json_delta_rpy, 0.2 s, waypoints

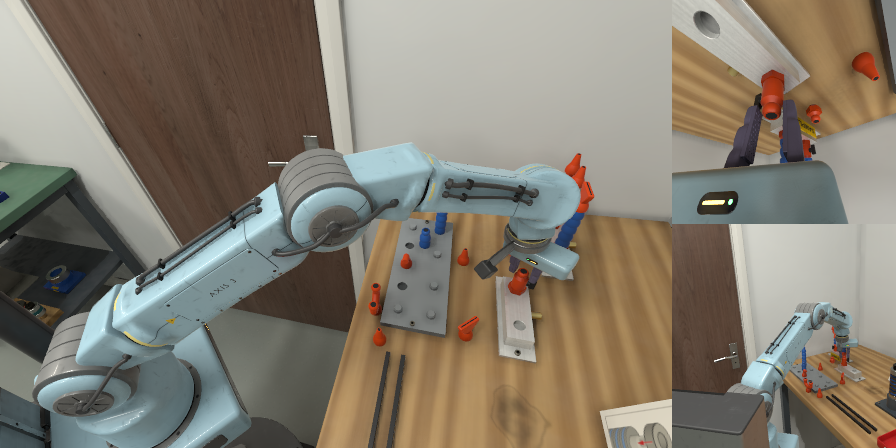R 724 -233 93, 14 1 -99, -14 99 -1, 26. Camera 263 -406 633, 35 64 -69, 81 -57 -12

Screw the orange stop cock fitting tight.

{"arm": {"position": {"x": -5.1, "y": -1.9, "z": 0.0}, "rotation": {"roll": 0.3, "pitch": 0.4, "yaw": 23.8}}}
